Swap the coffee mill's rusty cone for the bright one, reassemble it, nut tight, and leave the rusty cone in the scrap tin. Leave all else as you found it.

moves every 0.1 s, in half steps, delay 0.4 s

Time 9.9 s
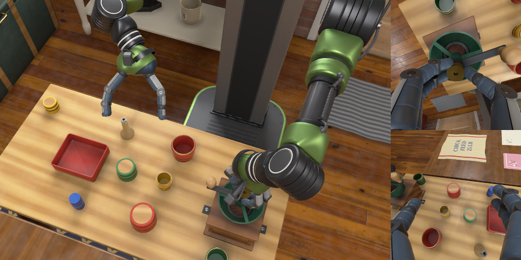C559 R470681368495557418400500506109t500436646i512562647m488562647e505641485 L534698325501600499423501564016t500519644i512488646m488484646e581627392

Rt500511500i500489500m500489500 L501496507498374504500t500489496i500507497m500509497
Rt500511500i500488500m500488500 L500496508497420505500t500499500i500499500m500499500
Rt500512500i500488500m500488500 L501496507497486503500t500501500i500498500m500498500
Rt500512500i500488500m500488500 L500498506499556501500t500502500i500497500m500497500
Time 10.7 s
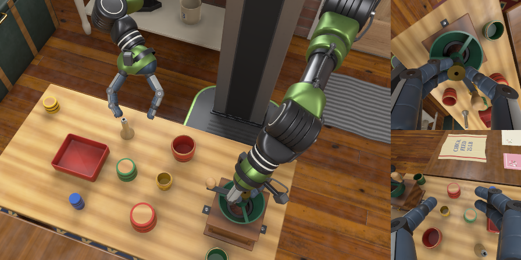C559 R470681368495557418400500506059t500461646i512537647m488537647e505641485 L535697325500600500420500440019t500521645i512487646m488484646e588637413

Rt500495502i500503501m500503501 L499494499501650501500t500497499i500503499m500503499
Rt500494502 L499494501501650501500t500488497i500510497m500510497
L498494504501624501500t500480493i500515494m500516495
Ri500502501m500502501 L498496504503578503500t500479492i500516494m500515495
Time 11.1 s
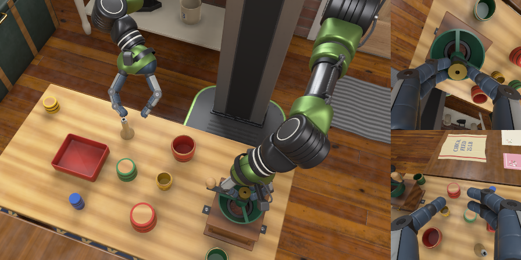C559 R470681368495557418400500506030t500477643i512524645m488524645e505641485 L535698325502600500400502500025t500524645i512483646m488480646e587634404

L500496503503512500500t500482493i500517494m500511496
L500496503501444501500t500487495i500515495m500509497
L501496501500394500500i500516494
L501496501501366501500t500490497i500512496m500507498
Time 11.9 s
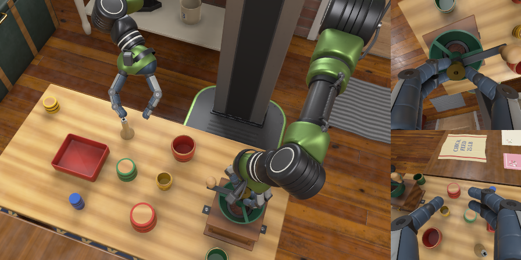C559 R470681368495557418400500506038t500472645i512527647m488527647e505641485 L534698325500600499423501563018t500520644i512485646m488485645e582628393

L500494503497376503500t500493498i500507498m500504499
L500494503496422504500t500500499i500499500m500499500
L501496501497488503500t500501500i500498500m500498500
L501496501497556500500t500502500i500497500m500497500
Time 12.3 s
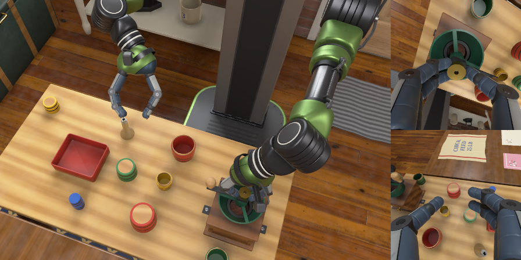C559 R470681368495557418400500506038t500472645i512527647m488527647e505641485 L534698325501600501401502487018t500521644i512485646m488486645e587635406

L503498500499606499500m500498500
L500500500500634500500i500499500
L499498499500644503500
L499498499500648503500
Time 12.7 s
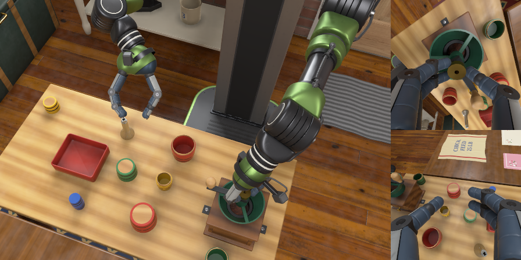C559 R470681368495557418400500506038t500472645i512527647m488527647e505641485 L534697325500600501420500440022t500523645i512484646m488484645e588637412

L500496500500650503500t500497501m500500501
L500496503501650501500
L498496504503624500500t500496500m500500501
L498496504503578500500t500498499i500502500m500501500
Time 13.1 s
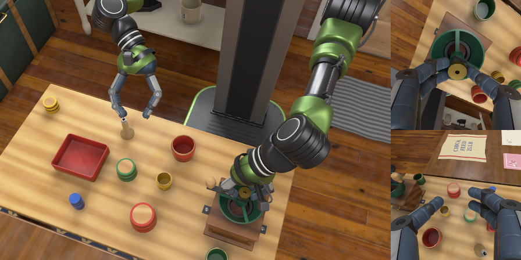C559 R470681368495557418400500506038t500472645i512527647m488527647e505641485 L534698325501600500400501500025t500524645i512482646m488483645e586634404

L501496504503512500500t500493497i500506498m500505498
L503496503501444499500t500489496i500510497m500509497
L504496502500394500500t500488495i500511496m500511496
L503496503500366500500t500487495i500511496m500511496
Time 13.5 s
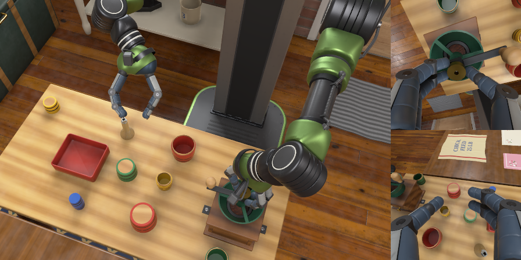C559 R470681368495557418400500506038t500472645i512527647m488527647e505641485 L534698325500600499431501572023t500522646i512482646m488482646e581626391

L503496503500354503500i500509496
L501496504500350503500i500509497
L501496504500348503500i500508497m500509497
L501494504498348504500
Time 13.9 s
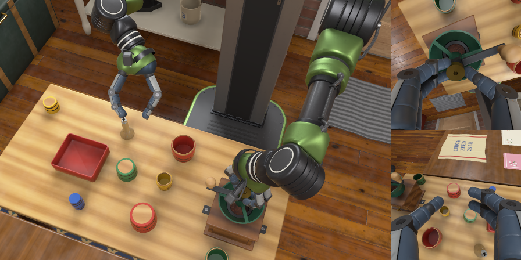C559 R470681368495557418400500506038t500472645i512527647m488527647e505641485 L534698325500600500429500570019t500520644i512484646m488483646e582628393

L501494504498374504500t500494498i500504499m500505499
L501494504496420504500t500499500i500499500m500499500
L501494504497488503500t500501500i500498500m500498500
L501496504497556500500t500502500i500497500m500497500
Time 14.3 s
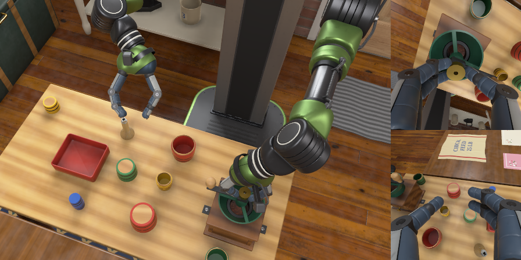C559 R470681368495557418400500506038t500472645i512527647m488527647e505641485 L534698325502600501401502488018t500520644i512485646m488484646e587635406

L501498501499606499500
L500500500500634500500i500499500
L500498497501644501500t500499499
L499498499500648503500t500499499
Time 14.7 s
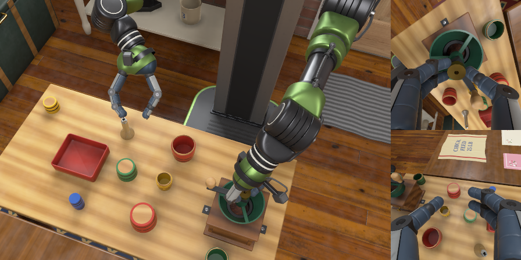C559 R470681368495557418400500506038t500472645i512527647m488527647e505641485 L534697325500600500420500440022t500522645i512484646m488483646e588637413

L500496500501648501500t500497501i500500501m500501501
L499496501501650501500t500494499i500505499m500505499
L500494503501624501500t500486495i500511496m500512496
L498494504503580500500t500480491i500516493m500516493
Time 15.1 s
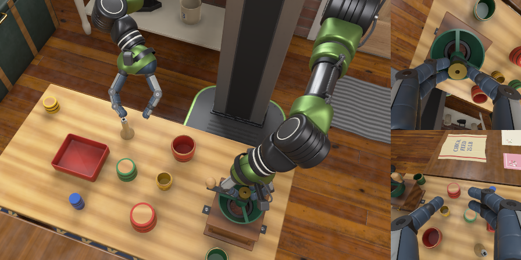C559 R470681368495557418400500506038t500472645i512527647m488527647e505641485 L535698325502600500400502500025t500524645i512482646m488481646e587634404

Lt500483493i500513495m500512495
Lt500483494i500515495m500513495
Lt500489497i500510497m500509497
Lt500490497m500508498
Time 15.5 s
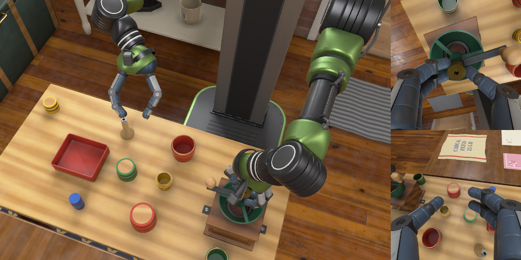C559 R470681368495557418400500506038t500472645i512527647m488527647e505641485 L534698325500600499431501572019t500520644i512484646m488485646e581626391

hold
Li500511496m500509497
L501496501501492501500
L501496501500454500500t500491497i500510497m500508497
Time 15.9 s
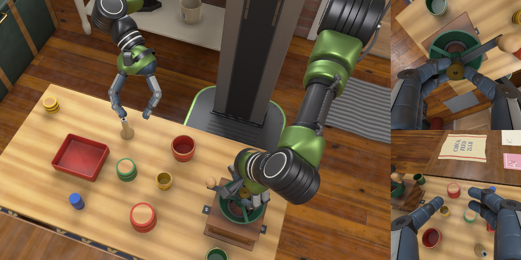C559 R470681368495557418400500506038t500472645i512527647m488527647e505641485 L534698325500600500444500583017t500519644i512485646m488485645e579624389

L503496503499408501500t500492497i500509497
L503496503499374501500t500494498i500506498m500506498
L501496504500358503500t500494498m500505498
L501496504500354503500t500493498
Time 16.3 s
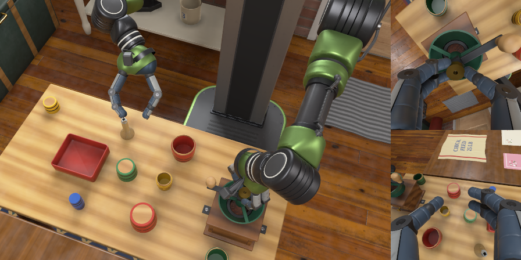C559 R470681368495557418400500506038t500472645i512527647m488527647e505641485 L534697325500600500442500581017t500519644i512484646m488485646e579624388

L501496504500352503500t500492498i500506498m500505498
L501496504500350503500
L500496503498358504500t500494498i500505499m500504499
L500494503497398503500t500498499i500501499m500501499
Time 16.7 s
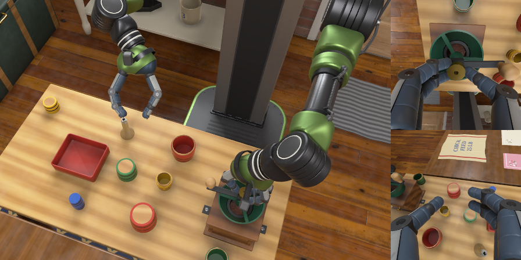C559 R470681368495557418400500506038t500472645i512527647m488527647e505641485 L534697325501600500404501528018t500520644i512485646m488486646e584631398

L499496501497450503500t500501500i500499500m500499500
L500496503497524500500t500502500i500497500m500497500
L501498501499584499500t500502500i500497500m500497500
L501498501499624499500
